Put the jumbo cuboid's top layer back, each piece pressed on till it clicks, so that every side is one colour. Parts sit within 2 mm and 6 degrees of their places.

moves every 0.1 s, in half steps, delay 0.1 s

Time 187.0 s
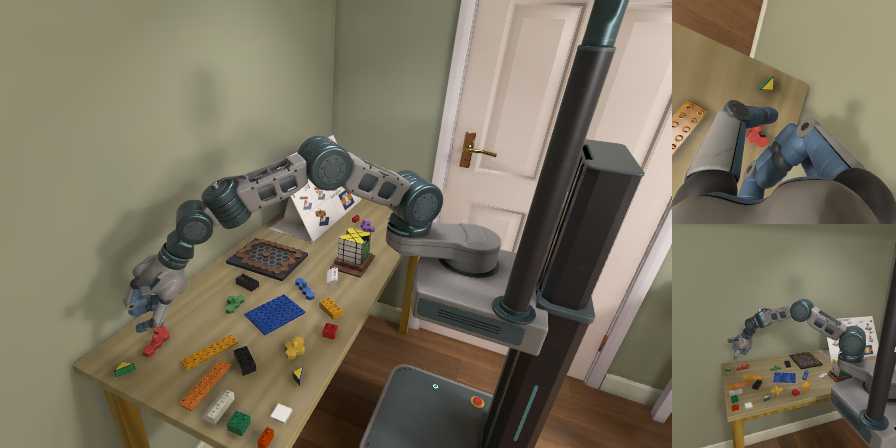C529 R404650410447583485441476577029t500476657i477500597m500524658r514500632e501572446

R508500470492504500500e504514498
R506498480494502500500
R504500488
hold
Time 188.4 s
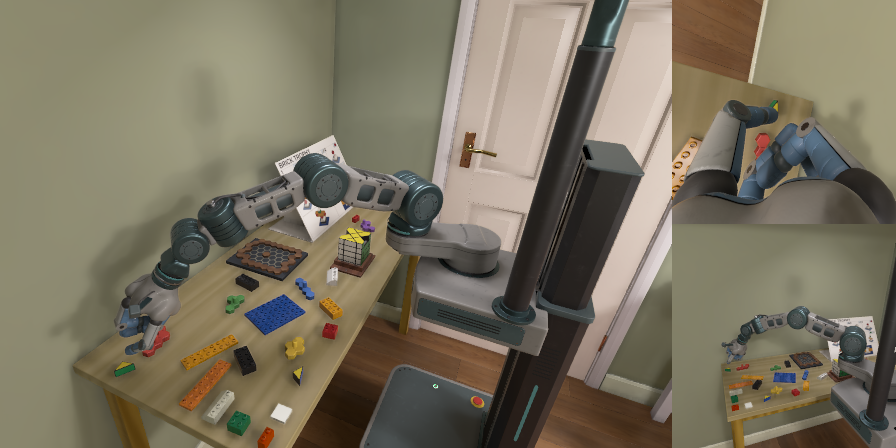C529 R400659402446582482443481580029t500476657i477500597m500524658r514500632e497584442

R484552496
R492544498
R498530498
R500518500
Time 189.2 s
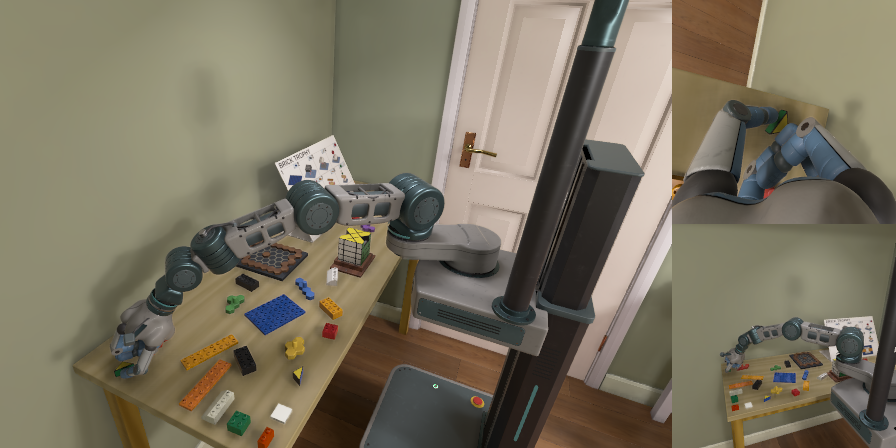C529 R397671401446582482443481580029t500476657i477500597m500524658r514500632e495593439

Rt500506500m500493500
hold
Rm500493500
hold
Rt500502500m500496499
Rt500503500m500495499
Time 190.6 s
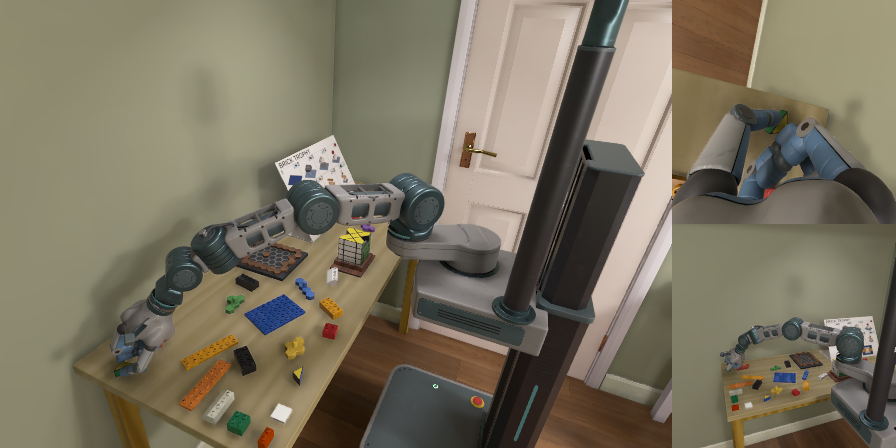C529 R397671401446582482443481580016t500482658i477500597m500516658r514500632e495593439

R516450512
R532444526500498500500
R554448544500496500500
R574462559500494498500e545416568
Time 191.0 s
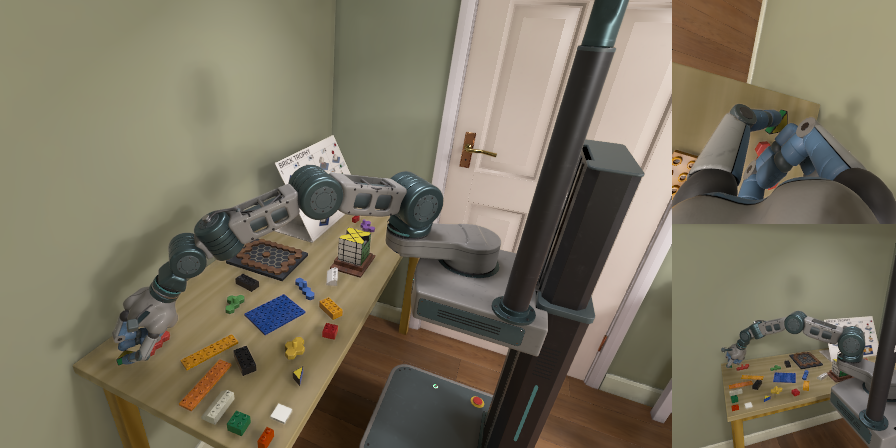C529 R402661404446582481443480579016t500482658i477500597m500516658r514500632e499578446

R583472565500492498500
R585478567500492498500
R585484565500492498500
R585486567500490498500
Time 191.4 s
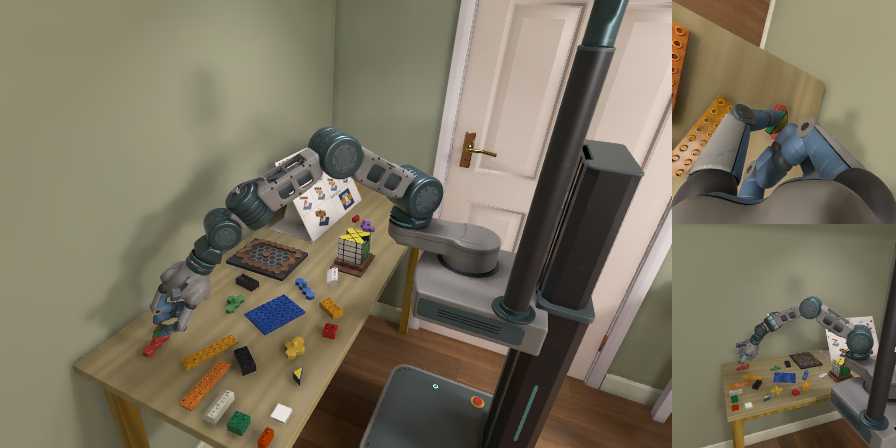C529 R419655418447582478439480577016t500482658i477500597m500516658r514500632e511563461

R585486569500490498500
R585488567500490498500
R585488565500488498500
R585488567500488498500
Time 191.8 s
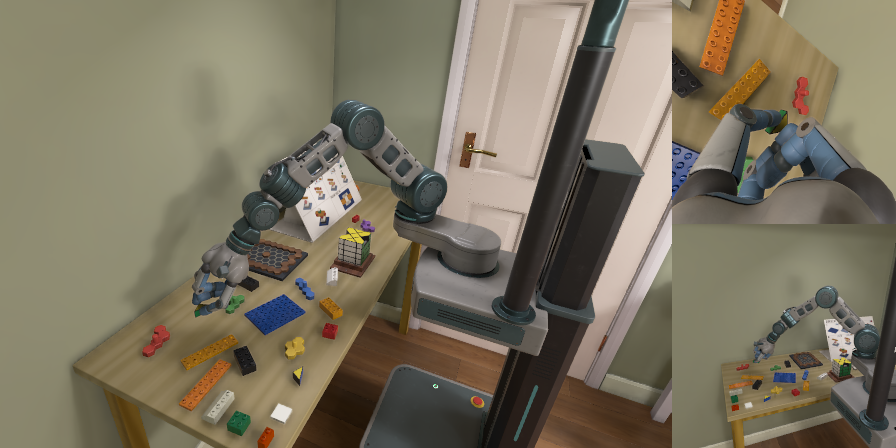C529 R437652432448582475433480572016t500482658i477500597m500516658r514500632e523552474

R585486569500488498500
R585486567500488498500
R585488567500488500500
R585488567500488500500
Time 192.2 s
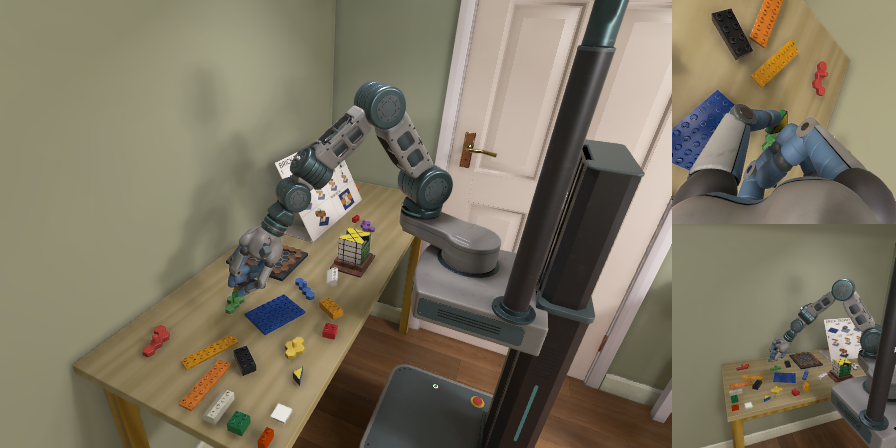C529 R455649446451582471428480566016t500482658i477500597m500516658r514500632e537544486

R585488567500488498500
R583486565500486498500
R583486565500486498500
R585486567500488498500
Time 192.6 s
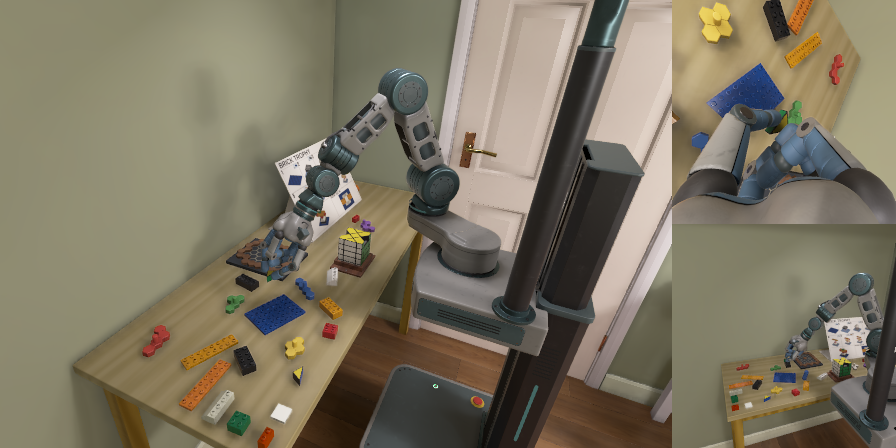C529 R473646460453582466422480560016t500482658i477500597m500516658r514500632e552539498

R585486567500488498500
R583488567500488500500
R583488567500488500500e582496541
R583486569500488498500e586500539
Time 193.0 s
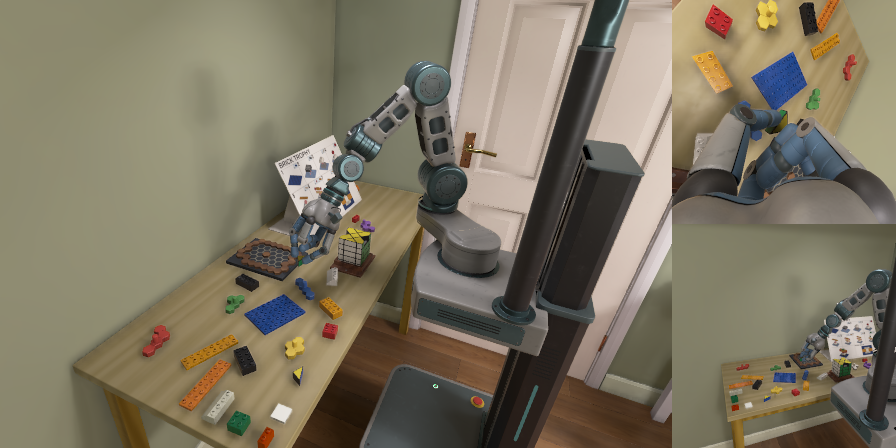C529 R489644472456582463418480554016t500482658i477500597m500516658r514500632e564537505

R585484569500488498500e584500531
R583486567498490498500e580498525
R583488565498490498500e576498519
R585488567500490500500e570498515
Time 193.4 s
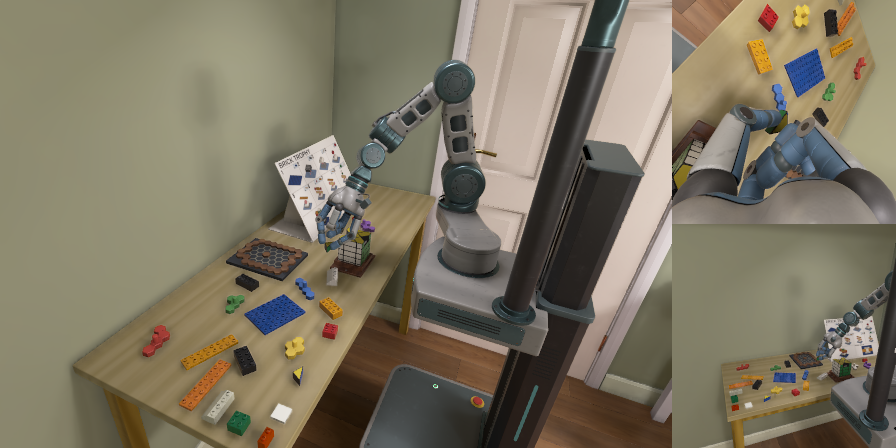C529 R509640488459582460414480547016t500482658i477500597m500516658r514500632e586536512

R583492567500492500500e566502511
R579496565500492498500
R571502561500494498500
R558510552500496500500
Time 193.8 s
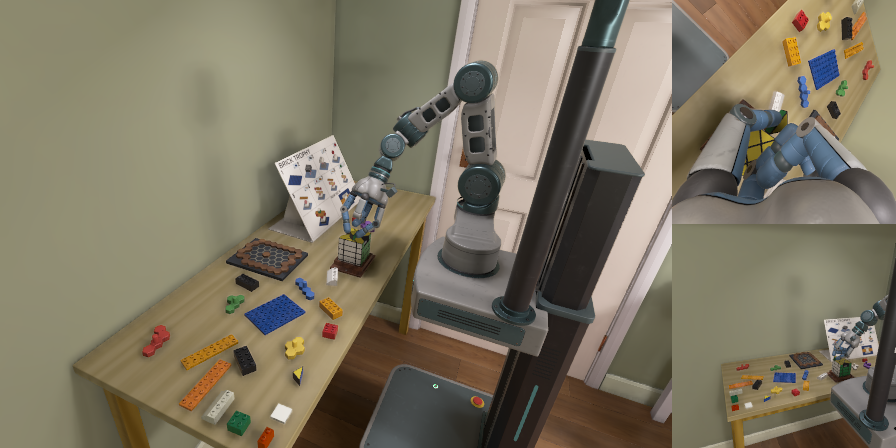C529 R526639502462582458411480542016t500482658i477500597m500516658r514500632e598536514

R540524536
R522534524500498498500
R506534512
R500526506
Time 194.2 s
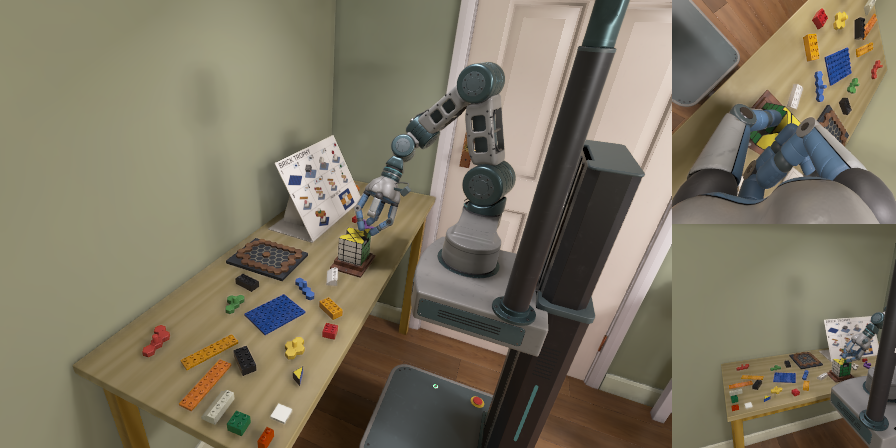C529 R534644509463582457411480540016t500482658i477500597m500516658r514500632e598538518

R500514502
R498504500
hold
hold
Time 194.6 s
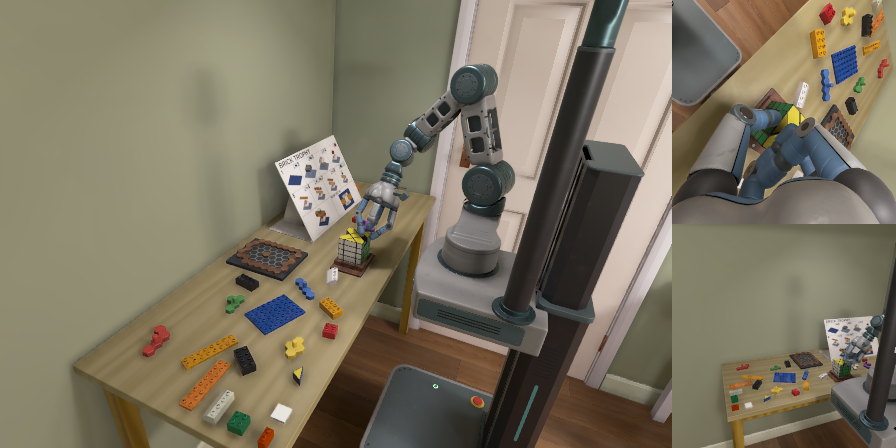C529 R534647509463582457411481540016t500482658i477500597m500516658r514500632e596539519

R500500500
R498502502
R494502504500500502500
R492502506
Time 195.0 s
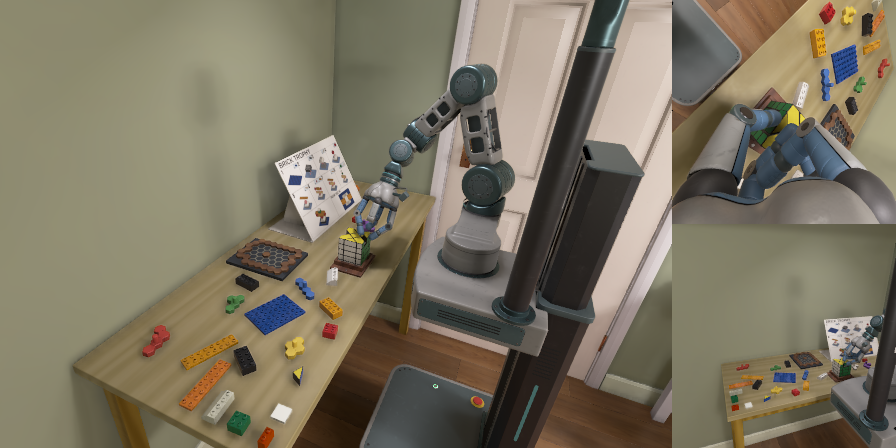C529 R533647510462582457411480540016t500482658i477500597m500516658r514500632e596539520

R496504504
R498504502
R498502500
R498502500
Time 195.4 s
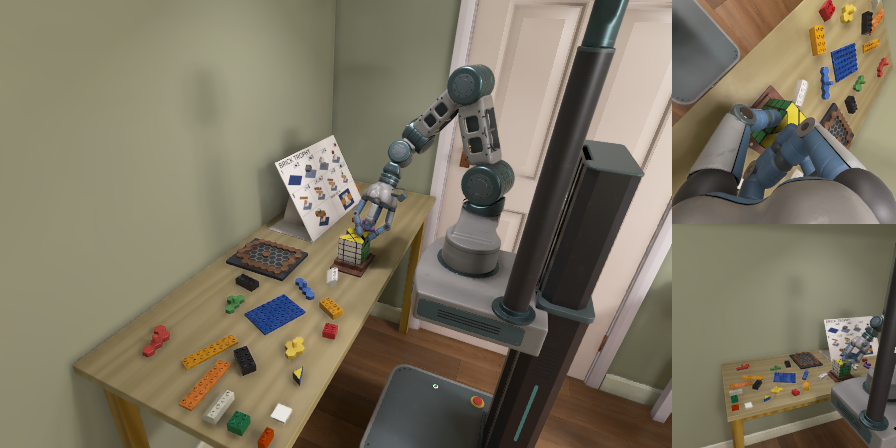C529 R532648510462582457411480540016t500482658i477500597m500516658r514500632e595539521

hold
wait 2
Rt500489500m500507500
Rt500490498
Rt500491497
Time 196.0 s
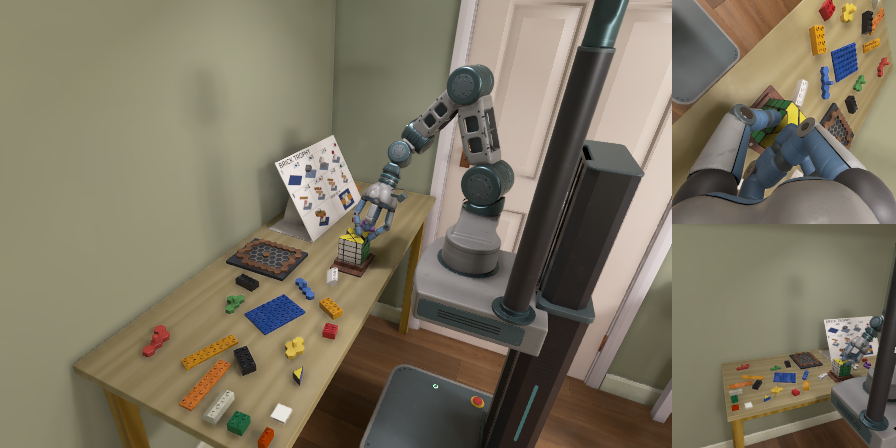C529 R532648510462582457411480540021t500478658i477500597m500518658r514500632e594539521

Rt500497500m500506500
Rt500502502m500503500
Rt500503502m500501500
hold
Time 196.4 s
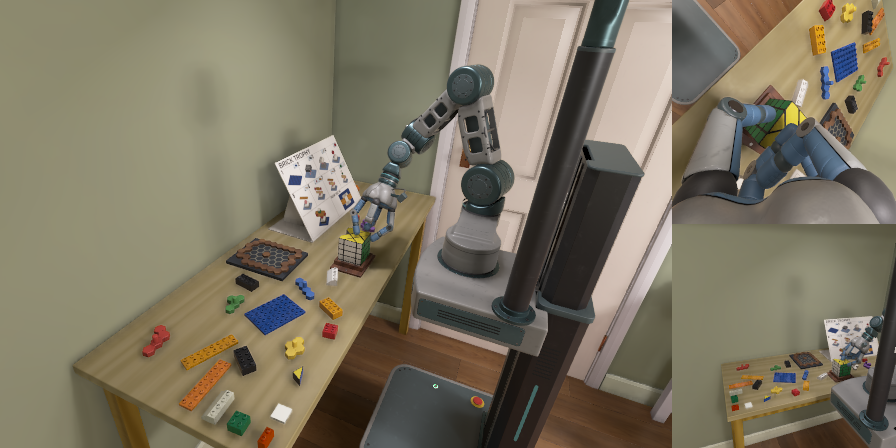C529 R532648510462582457411480540033t500473657i477500597m500525658r514500632e594539521

Rt500502500
hold
hold
R498490500
R496482502498500498500
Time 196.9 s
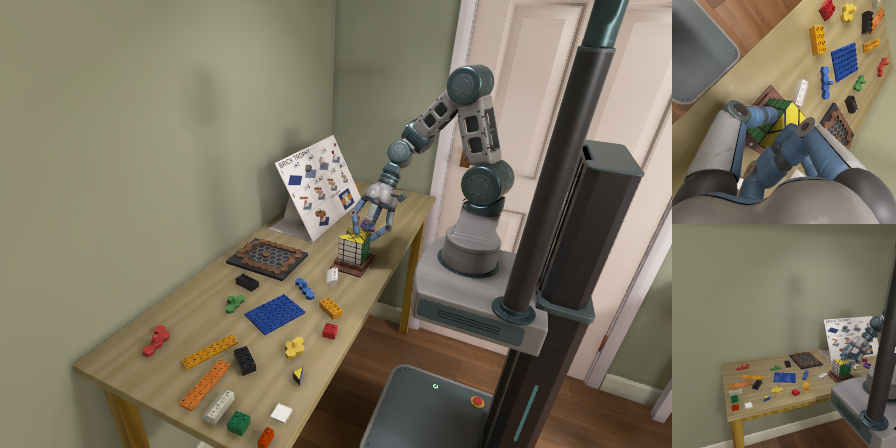C529 R532647510462582457411480540030t500476658i477500597m500524658r514500632e595539520

R488482508496500494500
R476488512496500492500
R476498510498500494500
R482508508498500496500
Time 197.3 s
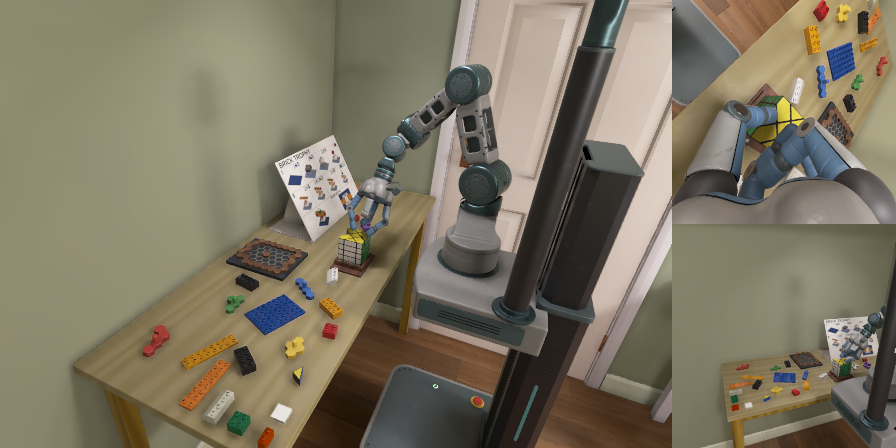C529 R528645512466583455410485541030t500476658i477500597m500524658r514500632e592539522

R490512504
R496514502
R498514502
R498518502t500498501
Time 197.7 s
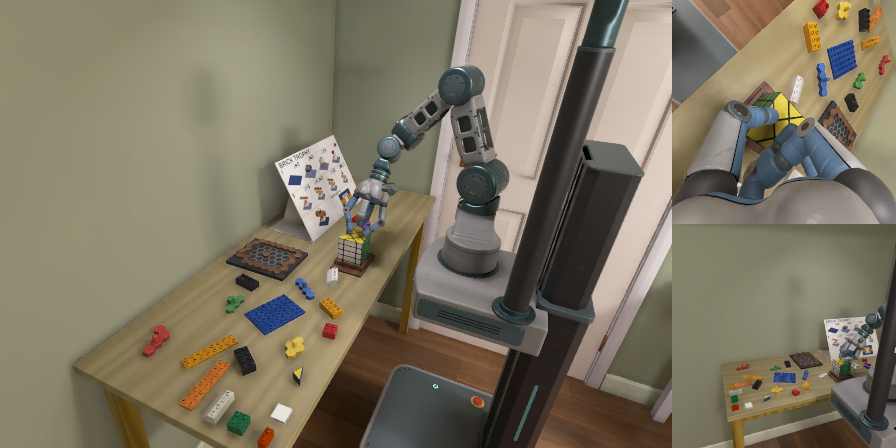C529 R527646512467582454410486540027t500478656i477500597m500524658r514500632e589540524

R496522504t500495502
R496524504502502500500t500492504
R494524506t500488506
Rt500484507
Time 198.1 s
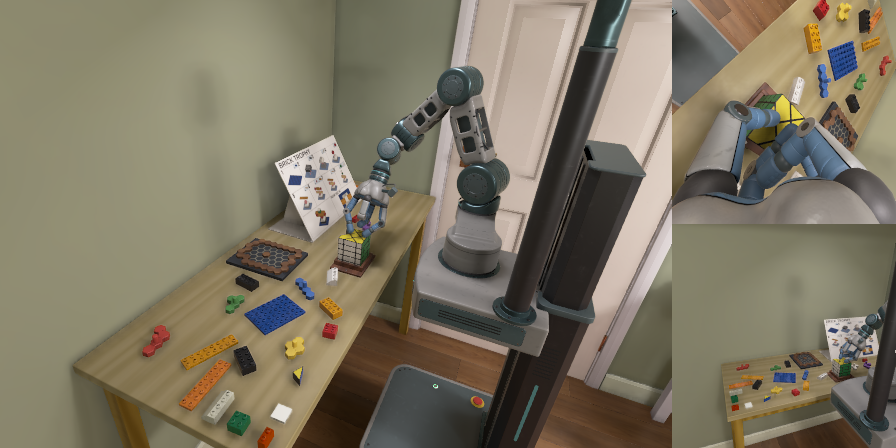C529 R527647512467582453409487541026t500479655i477500597m500524658r514500632e588541524

Rt500483507
Rt500482507
Rt500481507
R498518502t500479507
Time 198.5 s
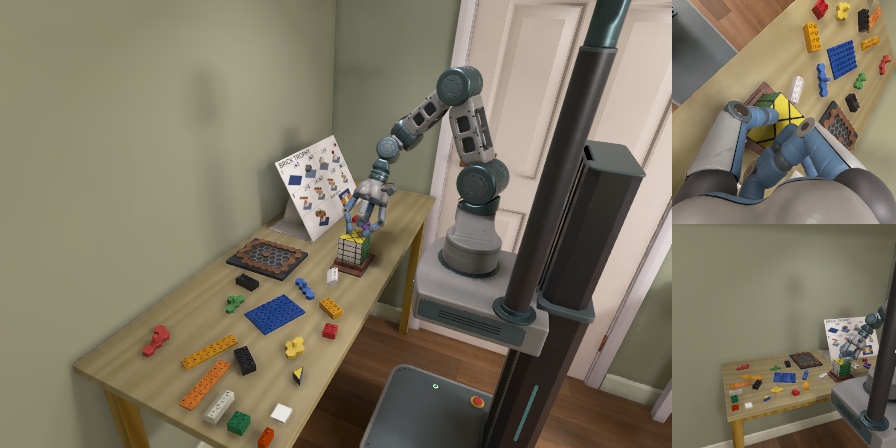C529 R527647513467582453410487541029t500477657i477500597m500524658r514500632e588541525

R498504500t500479506
R498486492504496502500t500480505
R494464476504488500500t500485503
R482460450506472498500t500502498
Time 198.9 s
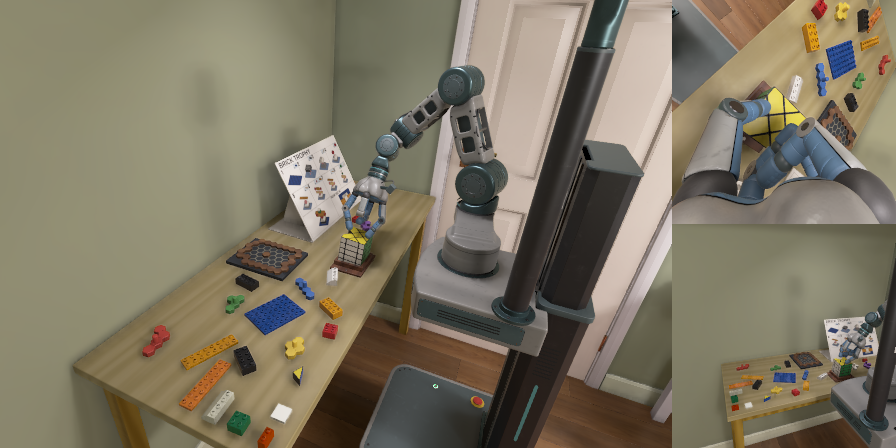C529 R526643511469583453408487538048t500458663i477500597m500524658r514500632e590539522

R471476426508456496500t500514496
R465496414510444494500t500516496
R465508412510438494500t500512497e422514485
R467512414512434494500
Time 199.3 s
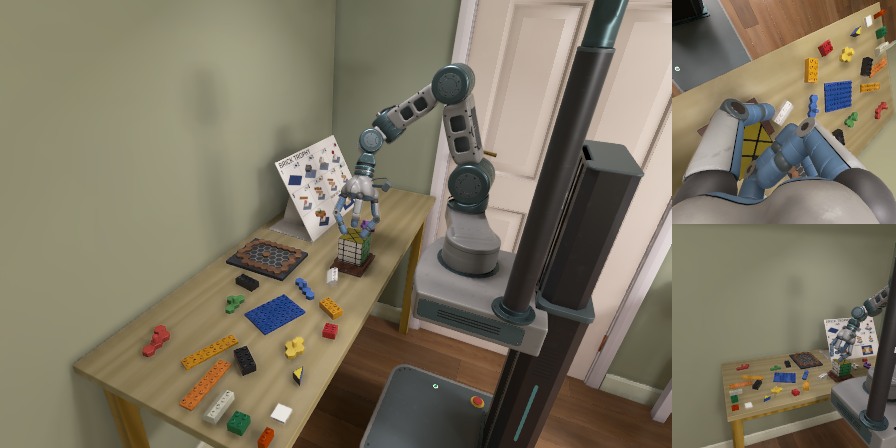C529 R520640494491587451401490500032t500473659i477500597m500524658r514500632e578540517

R469514416512432494500
R469514420514430496500
R471514422514428498500
R473514424514428502500
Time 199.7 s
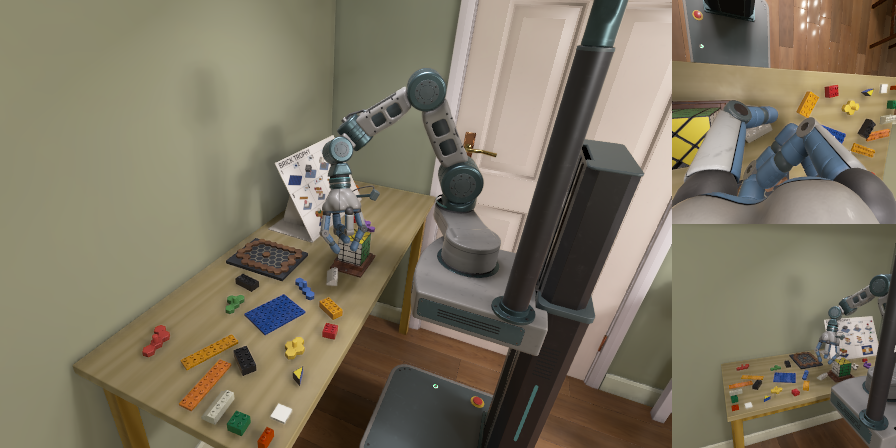C529 R515643477517591462414495450030t500476658i477500597m500524658r514500632e559543510

R473514424514428504500
R475514424514428504500
R477512424514428506500
R479514426512428508500
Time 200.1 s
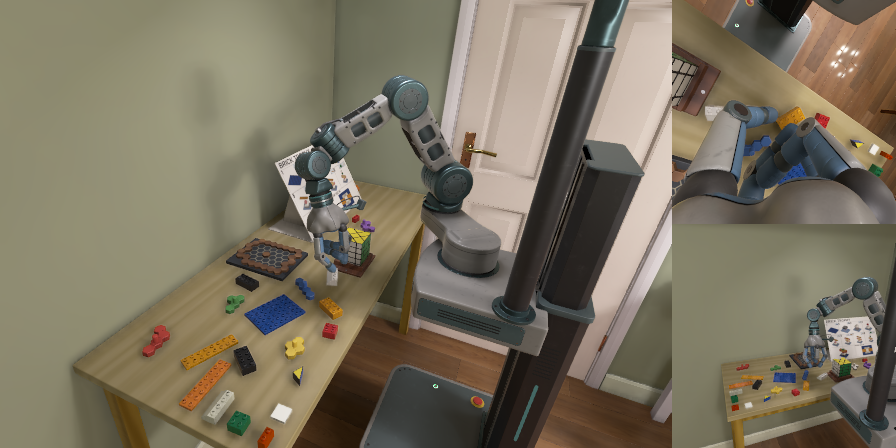C529 R510646462529595484452500412030t500476658i477500597m500524658r514500632e546546495

R481514428512428510500
R481512428510426512500e485520426
R481512426508426514500
R483514428506428514500
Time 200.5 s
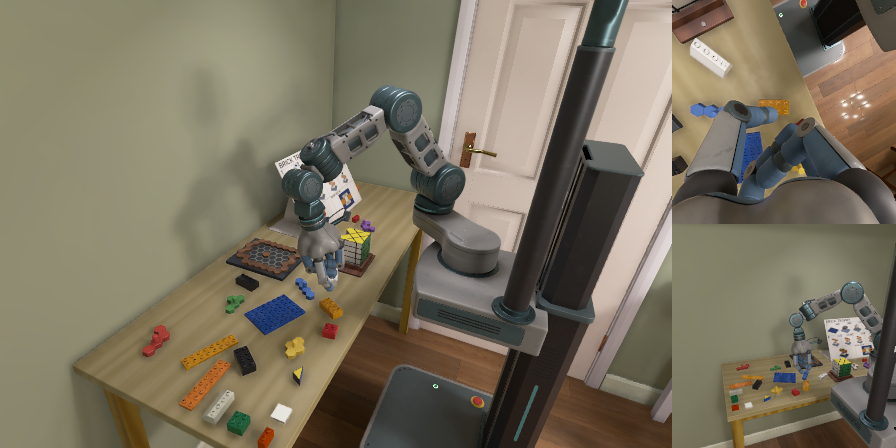C529 R505649447524597506504505400030t500476658i477500597m500524658r514500632e541550480

R481514430506428514500
R481514428504428516500
R481514428502426516500
R481514428498428516500
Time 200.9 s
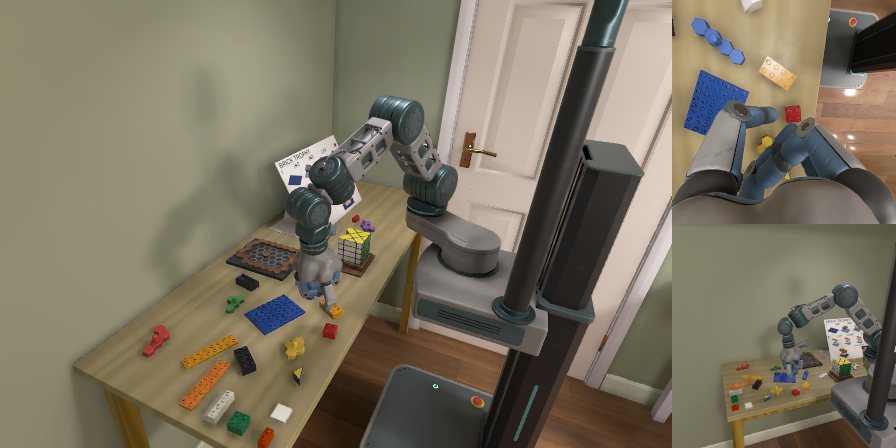C529 R502652434510598516548510413030t500476658i477500597m500524658r514500632e540552469

R479516426496428516500
R479516426496430516500
R477516424494434514500e502518460
R477516426494440512500
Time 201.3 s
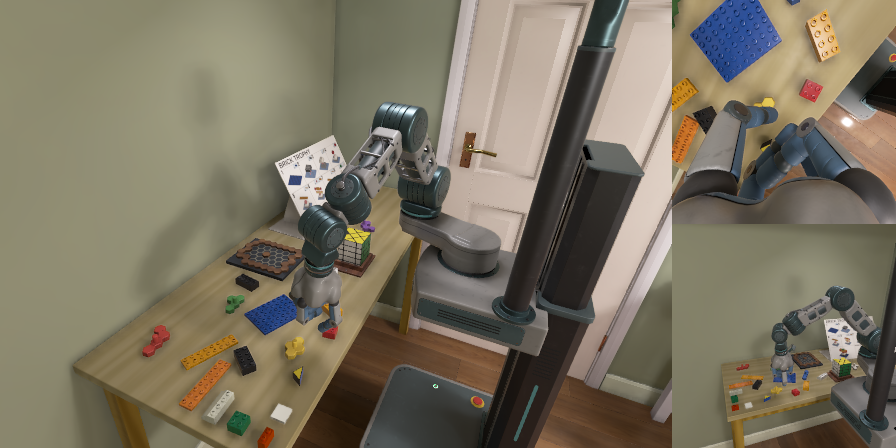C529 R496655415490599513587515452030t500476658i477500597m500524658r514500632e541555456

R479514432494448510500
R479512440494458508500
R480510450494468506500
R486508462494478504500
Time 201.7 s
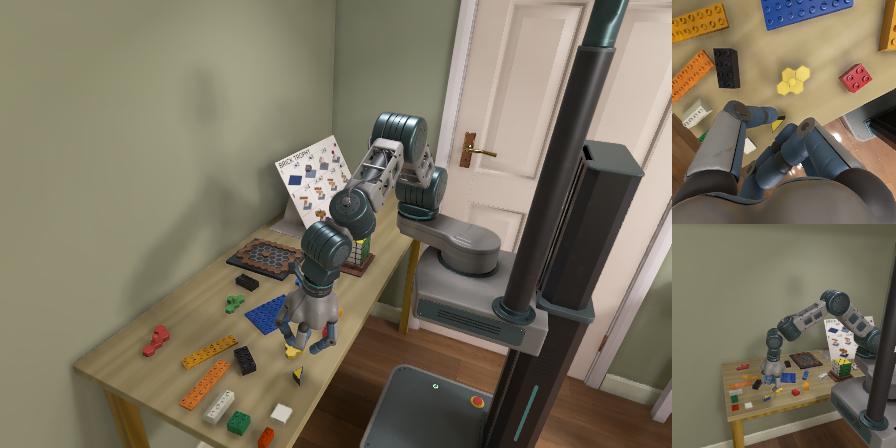C529 R492658402482598505597519482030t500476658i477500597m500524658r514500632e539558449

R490506472496486502500
R494504482498492502500
hold
hold
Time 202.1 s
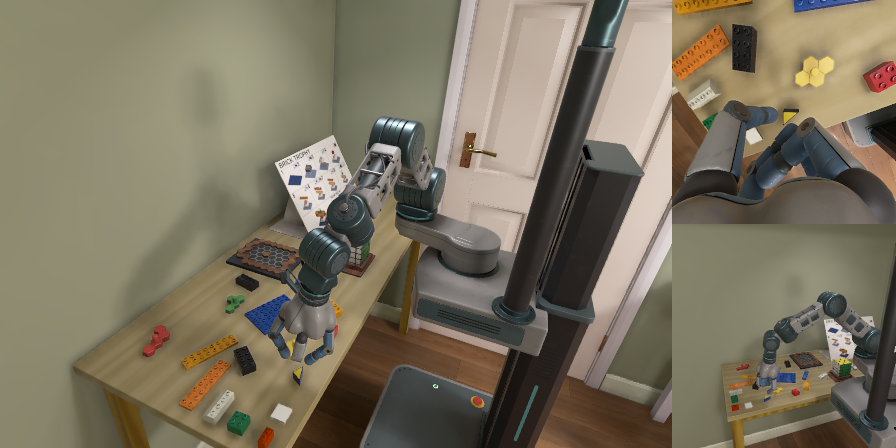C529 R491659398481598502597520489030t500476658i477500597m500524658r514500632e538559447

hold
hold
R500508500
R500518500
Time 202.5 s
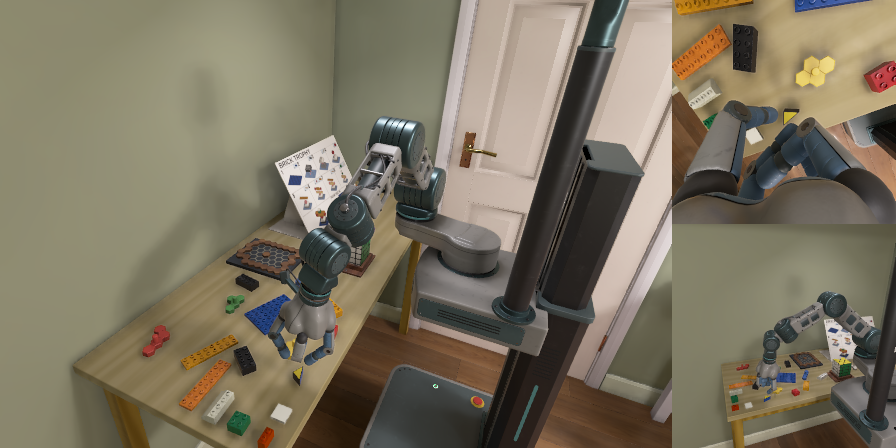C529 R491660398480598502597520488030t500476658i477500597m500524658r514500632e538559447

R498530502
R498538502500498500500
R500538500
R500534500
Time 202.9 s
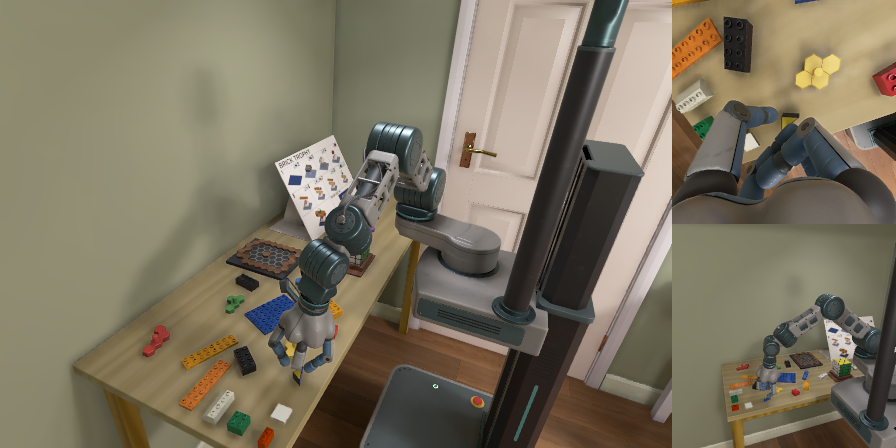C529 R490667398481598502597519489030t500476658i477500597m500524658r514500632e537562445

R500524500
R500514500
R500506500
hold
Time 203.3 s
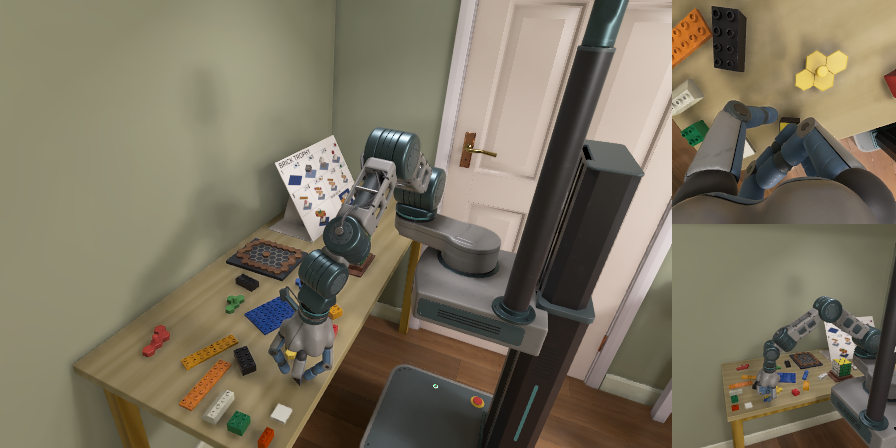C529 R490670398481598502597520489030t500476658i477500597m500524658r514500632e536564444

hold
hold
Rt500506500m500492500
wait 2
Rm500496499
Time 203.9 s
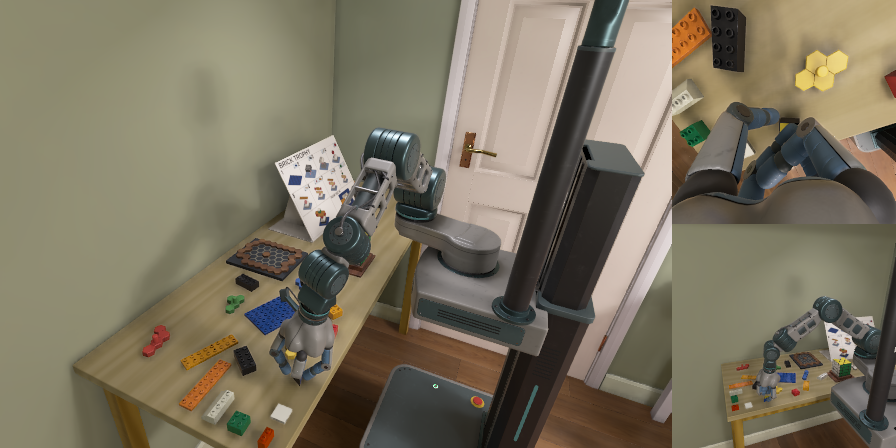C529 R490671398481598502597520489019t500481658i477500597m500518658r514500632e536564444

Rt500502500m500497499
Rt500503499m500495498
Rt500504498m500494497
Rt500505497m500493497
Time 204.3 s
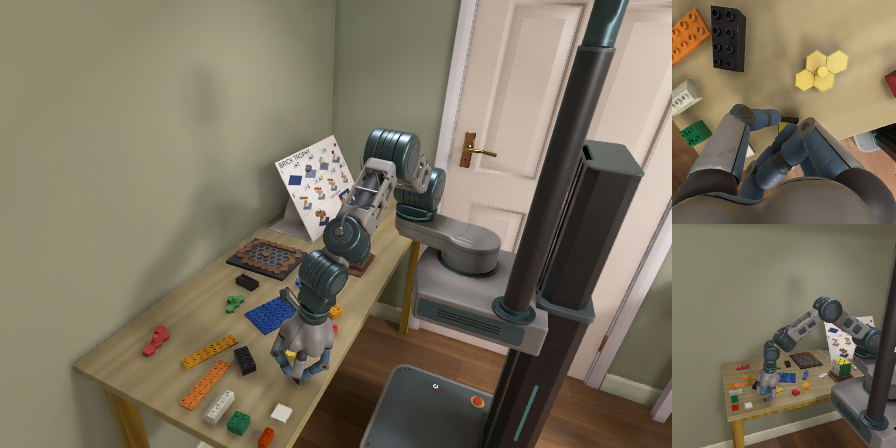C529 R490670398481598502597520489017t500481658i477500597m500517658r514500632e536564444

Rt500505497m500492496
Rt500505497m500492496
hold
hold
R500484500
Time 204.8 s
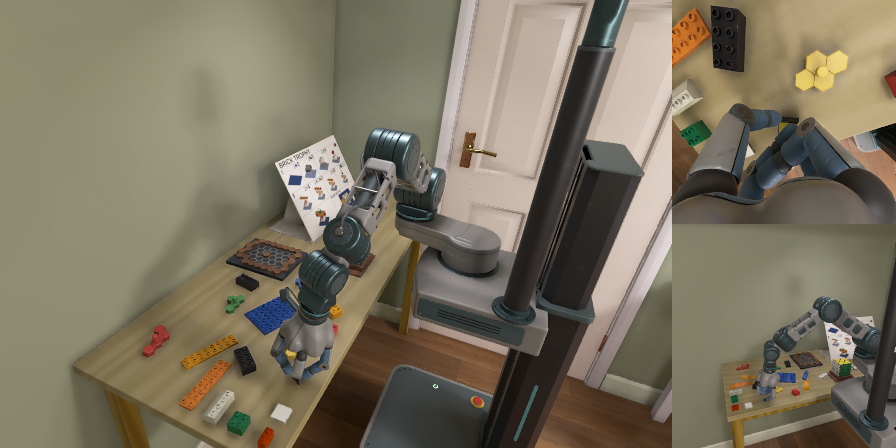C529 R490671398481598502597520489015t500482657i477500597m500516658r514500632e536564444

R500468504500502498500
R506450518500512500500
R510442538500526500500e524470538
R513446562500542500500
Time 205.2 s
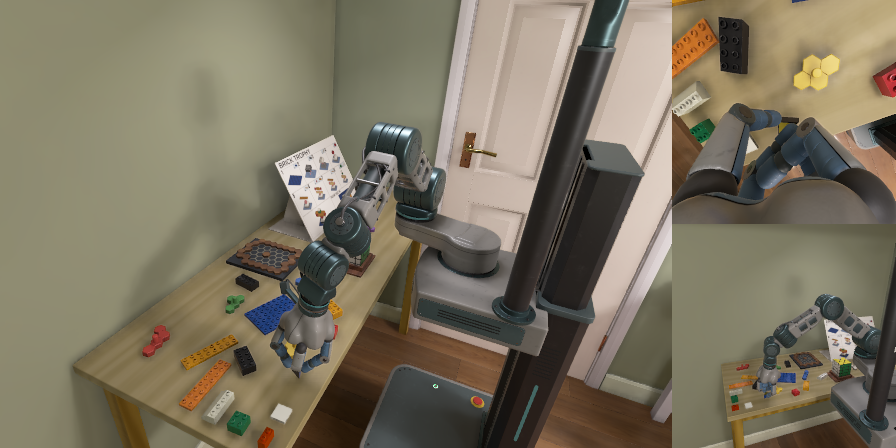C529 R491663400481598503597519483015t500482657i477500597m500516658r514500632e539559449

R517460582500556500500
R519472588500564498500
R519476586500568498500
R517480584502570498500
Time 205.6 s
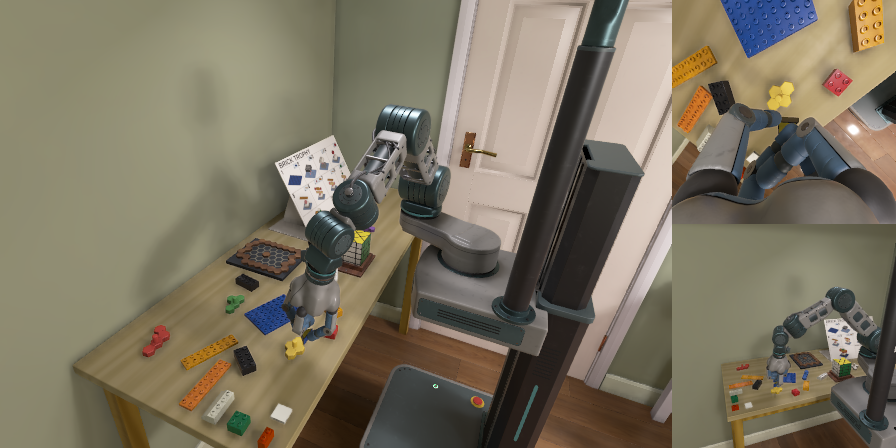C529 R495655417484598510582519446015t500482657i477500597m500516658r514500632e544552460

R517484582502572498500
R515486578502574500500
R515486576502574500500e514492538
R515486574500574498500e514496542
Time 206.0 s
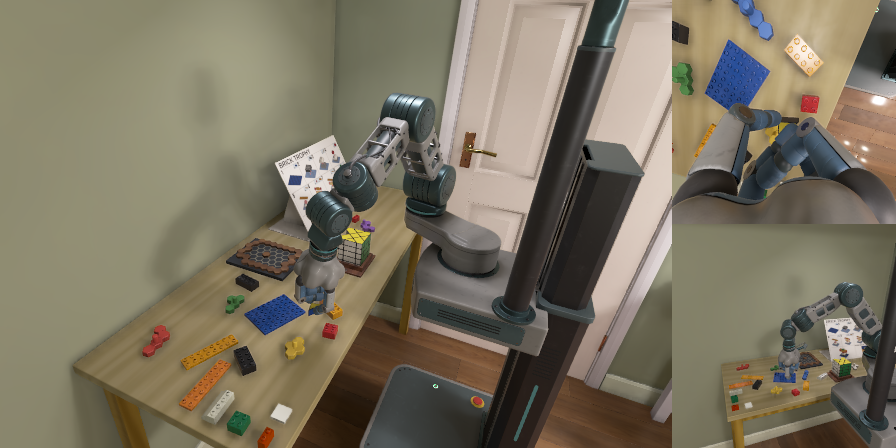C529 R498651435491598517543519412015t500482657i477500597m500516658r514500632e547549468

R513486574500576498500e512496542
R513486574500576498500
R513486574502576500500
R513486574502576500500
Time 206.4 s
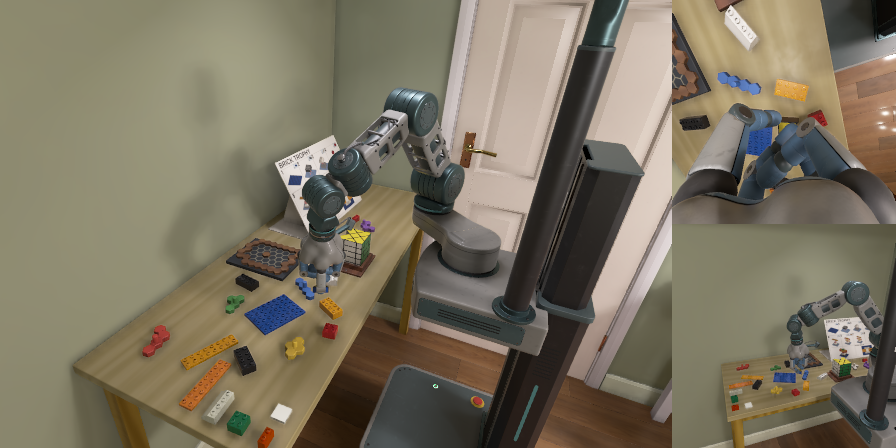C529 R501649449501598519496519402015t500482657i477500597m500516658r514500632e549548475

R513486574500576498500
R515488574500576498500
R515488576500576500500
R515486576500574500500
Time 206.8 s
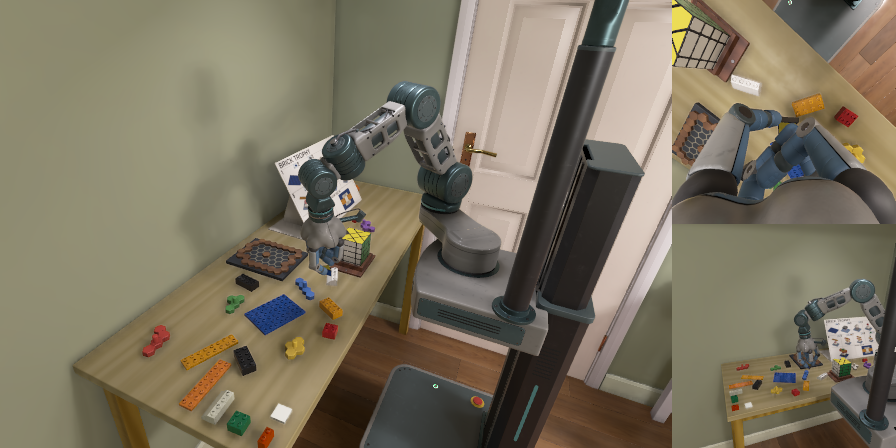C529 R504646464511598516445519419015t500482657i477500597m500516658r514500632e552546485

R515486578500574498500e528498550
R515484580500574498500
R517484582500574500500
R517484586500572500500
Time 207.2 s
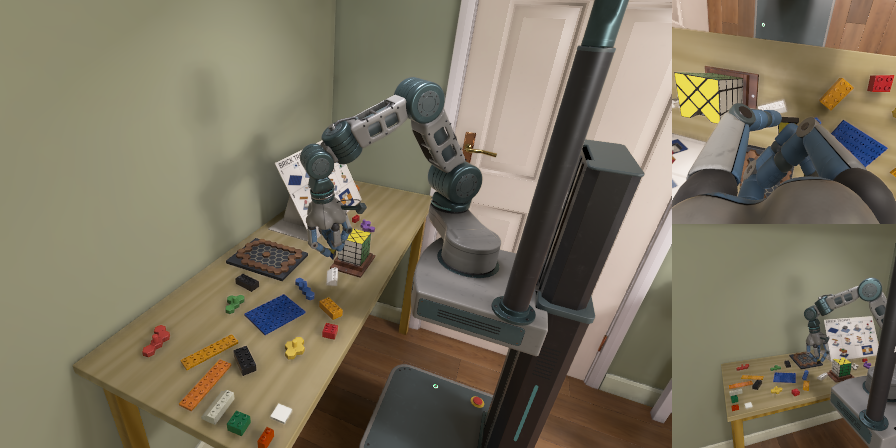C529 R508642483518598507408520466015t500482657i477500597m500516658r514500632e559545498

R519486588500570500500
R521488590500568498500
R521492592500562498500
R521498586500552500500
